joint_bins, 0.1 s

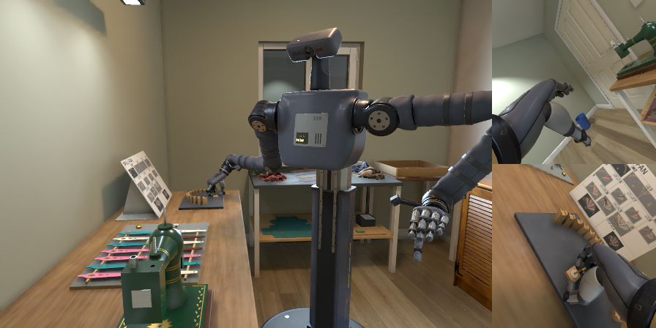R joints -44 14 96 70 82 -81 -82, -101 -659 17, 3 -4 -100, 94 -34 5, 21, tips 17 20 107, 17 69 107, 6 44 73, -10 41 64, -22 39 59. L joints -13 98 -66 132 -77 -77 145, 337 379 153, 72 0 -70, -70 0 -72, 96, tips 15 12 123, 21 -106 124, 4 -106 125, -13 -107 122, -28 -104 102. Torso joints 710. Base. Camera 1126 480 459, -79 -60 -16, -60 80 -1

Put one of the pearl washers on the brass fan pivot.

128 128 128 128 128 128 128 46 128 128 128 128 128 128 128 128 129 128 128 129 128 128 128 128 128 128 128 128 128 128 255 128 128 128 128 128 128 128 128 128 128 128 128 128 128 128 128 128 128 128
